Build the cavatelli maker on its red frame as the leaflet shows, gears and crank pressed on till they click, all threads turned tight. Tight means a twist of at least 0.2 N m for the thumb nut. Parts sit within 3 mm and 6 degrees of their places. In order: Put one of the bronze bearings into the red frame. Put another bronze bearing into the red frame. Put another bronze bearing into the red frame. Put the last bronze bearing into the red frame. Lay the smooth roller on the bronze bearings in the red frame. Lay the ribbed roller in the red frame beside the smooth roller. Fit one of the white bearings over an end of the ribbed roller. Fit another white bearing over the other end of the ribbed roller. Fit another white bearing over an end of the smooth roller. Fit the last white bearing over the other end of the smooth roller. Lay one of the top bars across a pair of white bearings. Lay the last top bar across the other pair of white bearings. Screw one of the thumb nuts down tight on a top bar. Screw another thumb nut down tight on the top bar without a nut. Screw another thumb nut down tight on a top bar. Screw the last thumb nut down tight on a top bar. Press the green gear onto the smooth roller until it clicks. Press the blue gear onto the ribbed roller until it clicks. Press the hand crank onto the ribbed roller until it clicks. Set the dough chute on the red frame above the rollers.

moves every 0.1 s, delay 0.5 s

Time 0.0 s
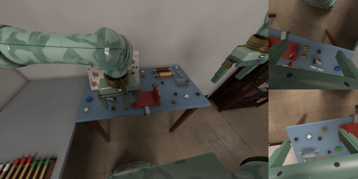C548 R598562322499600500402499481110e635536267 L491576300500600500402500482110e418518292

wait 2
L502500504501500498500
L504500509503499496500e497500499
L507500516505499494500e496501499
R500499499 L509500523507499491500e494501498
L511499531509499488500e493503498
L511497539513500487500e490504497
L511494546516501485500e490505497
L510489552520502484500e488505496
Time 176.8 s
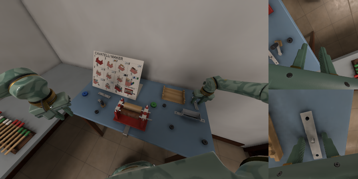C548 R619645346500600500598500481039e626550285 L423599300500600500413500451027e373520252

R491469496500494500500
R476464490500481500500
R461467485500466500500
R454473483499458499500
R453478483499455499500e501490500
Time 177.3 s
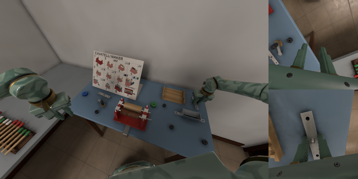C548 R618645346500600500598500482021e626550285 L423599300500600500413500451027e373520252

R453481483500453500500
R452482483500453500500
R451483482499453500500
R451484482499453500500
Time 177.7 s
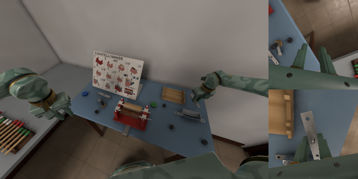C548 R609632342500600501600500509021e630544280 L423599300500600500413500451027e373520253

R452485482500453500500
R451486482500453500500
R452486482500454500500e483492524
R452487482500454500500
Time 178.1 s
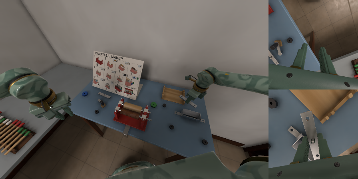C548 R589623336501600501572499569021e630541280 L423599300500600500413500451027e373520253

R452487482500454500500
R451488482499454500500
R451488482500454500500
R451490482500455500500
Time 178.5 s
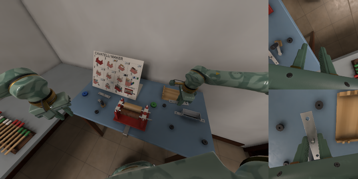C548 R569617328500600501511499599021e625540287 L423599300500600500413500451027e373520253

R452492482500460500500
R456497483500468500500
R468507488500481501500
R483515494500492501500
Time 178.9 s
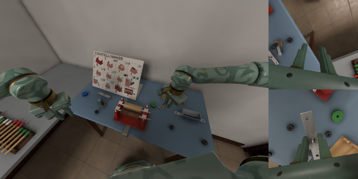C548 R548611321500600500445500584021e615537299 L423599300500600500413500451027e373520253

R494512498
hold
R500500500500500500500
hold
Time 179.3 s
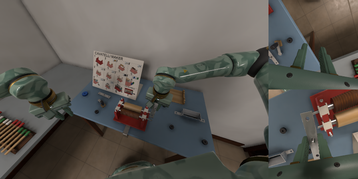C548 R528608314501600500408501540021e598534311 L423599300500600500413500451027e373520253

hold
hold
R501499499
R499499500
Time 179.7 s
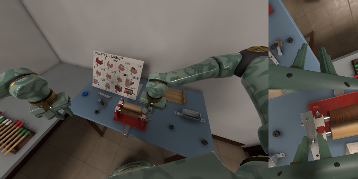C548 R524613312500600500406500533021e593536314 L423599300500600500413500451027e373520252

R497499501
R495499501499500500500
R494499501
R494499501
R495499501
R495499501499500500500
